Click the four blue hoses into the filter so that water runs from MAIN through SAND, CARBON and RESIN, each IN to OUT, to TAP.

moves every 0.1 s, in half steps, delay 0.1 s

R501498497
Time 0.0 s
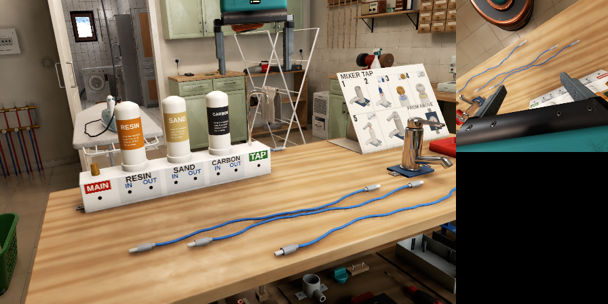C517 R509510418500600500401500489110

B501497500
B505489500
B510478500
B516466500
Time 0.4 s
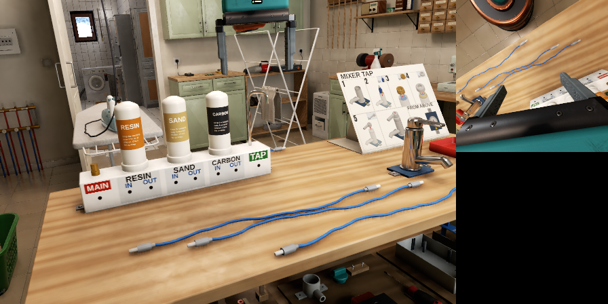C517 R512510420500600500401500489110

B520456500
B523448500
B526442500
B528438500
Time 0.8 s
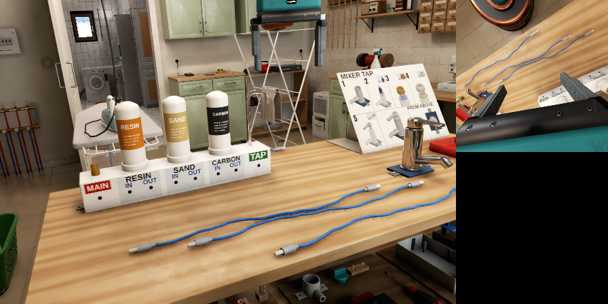C517 R529510429500600500401500489110

B529436500
B528437500
B527439500
B525445500
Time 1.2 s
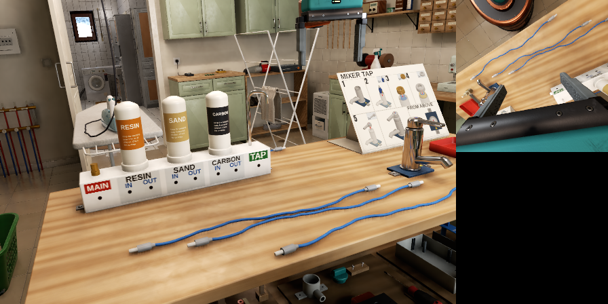C517 R556510445500600500401500489110

B522452500
B517461499
B512471499
B507483500
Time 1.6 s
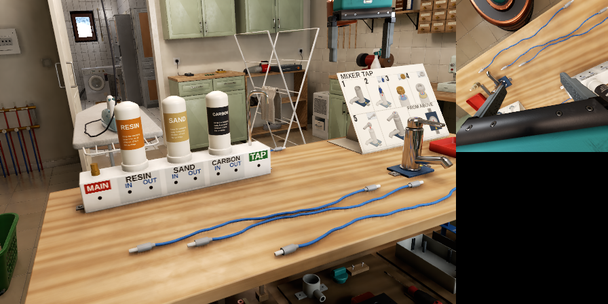C517 R571510454500600500401500489110

hold
hold
hold
hold
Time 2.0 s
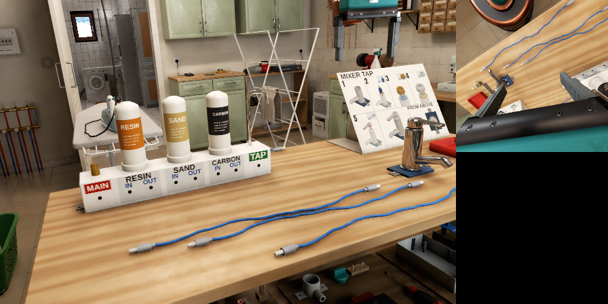C517 R573510455500600500401500489110

hold
hold
R502512499
R501530502502502499500
R501560504506510500500
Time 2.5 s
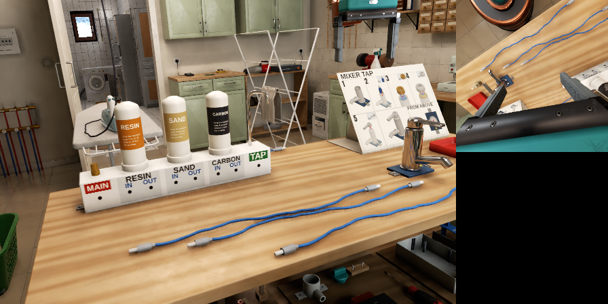C517 R573512456500600500401500489110

R500582506515522501500
R502588506525536500500
R502582506534546500460
R504576505539550496460
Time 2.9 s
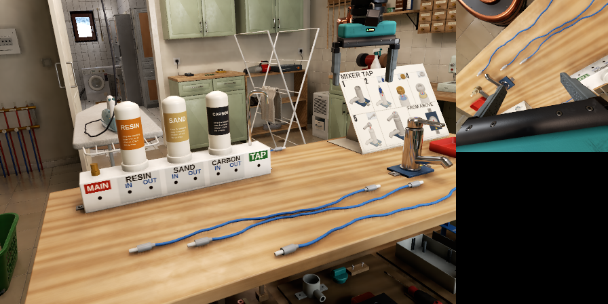C517 R573527457501599512400500508109

R504574505538552494460
R506574504539552490460
R504574505536554486462
R506572504534554483500
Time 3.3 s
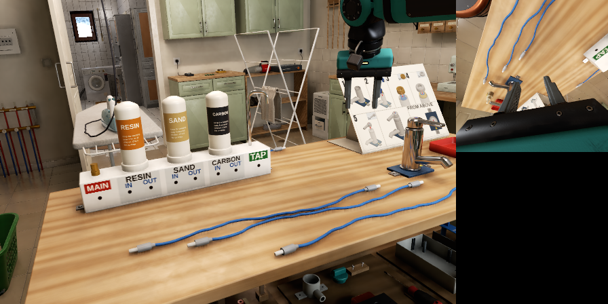C517 R574541458514594532408500540030

R506574504534552481500
R507574502533552477500
R506574500530552476500
R507572502527552474500
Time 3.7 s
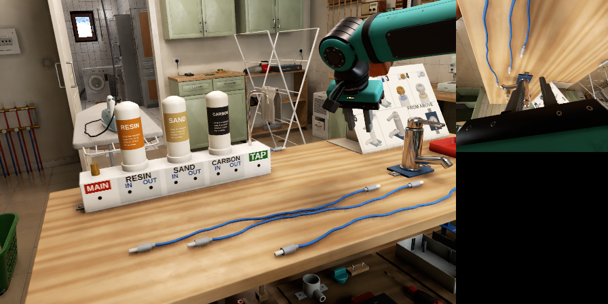C517 R575555459538583542426500568031

R507572502523552474500
R508568499519550473500
R508564499515544474500
R508564499512536477500
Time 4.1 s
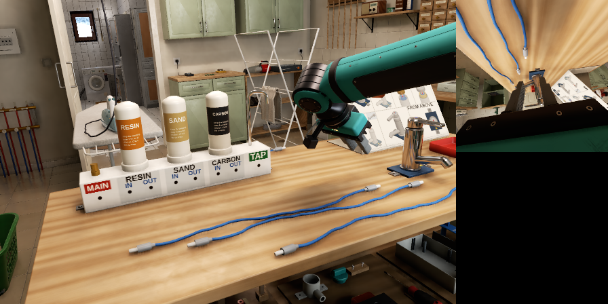C517 R576568460563569536450500587031

R508562499507526483500
R508554499503516489500
R508540499
R506522498
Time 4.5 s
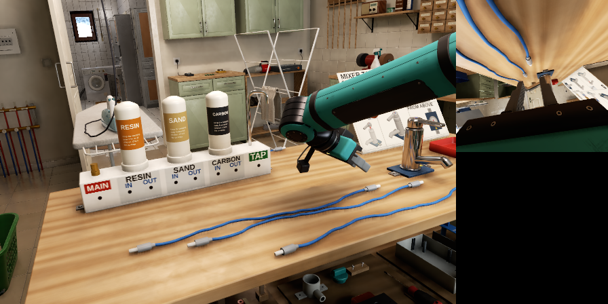C517 R577578460572562530461500592031

hold
R501502497
hold
hold
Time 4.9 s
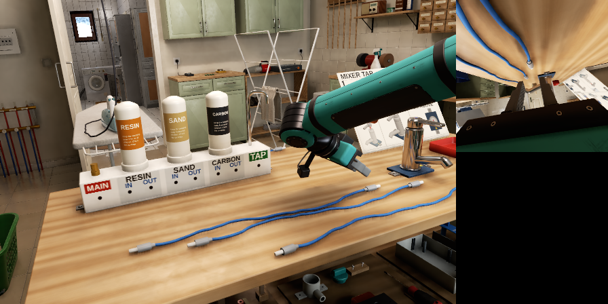C517 R577579460572562530461501592031

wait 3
R504496499
R505494496
hold
R503496497
hold
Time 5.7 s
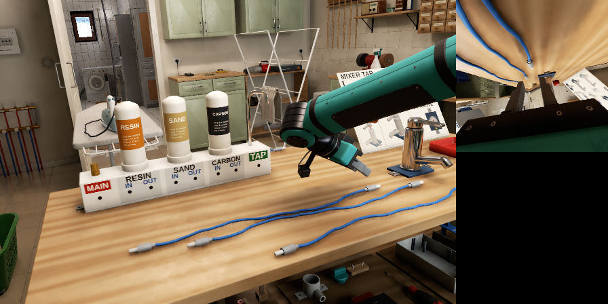C517 R577579460572562530461501592031

hold
R509504501
R518514505
R528528510
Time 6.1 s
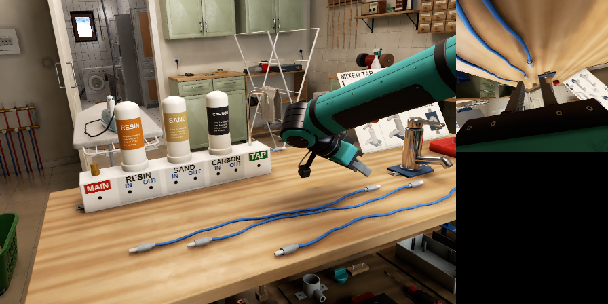C517 R578580460572562530461501592031

R533538512
R531542511
R526542509503502501500
R516536505
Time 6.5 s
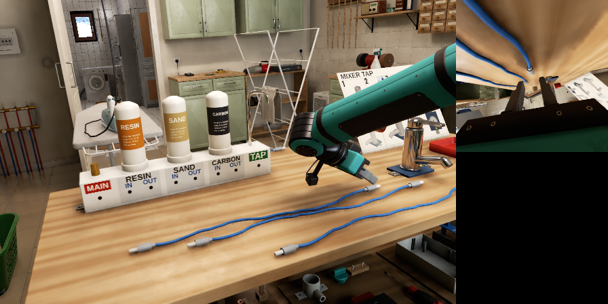C517 R584588463572562530462500592031

R509530501
R504520499
R503512497
R502504499
